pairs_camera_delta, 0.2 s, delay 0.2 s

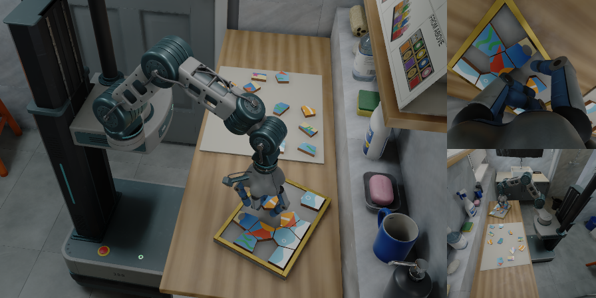R 99 155 1229, -1 71 70, 45 -62 64, 0, tips 0 22 127, 37 0 158, 0 -18 94, -37 0 158. Base. Camera 1047, 2 -71 -71

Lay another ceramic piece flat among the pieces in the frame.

position x=+54 y=-87 z=+87 rotation rx=+0.2 ry=-5.7 rz=-5.8 thumb thumb_x=+0 thumb_y=+6 thumb_z=-6 index index_x=+0 index_y=+0 index_z=+0 middle middle_x=+0 middle_y=-5 middle_z=-1 ring ring_x=+0 ring_y=+0 ring_z=+0 | base forward=+0 left=+0 turn_left=+0.0
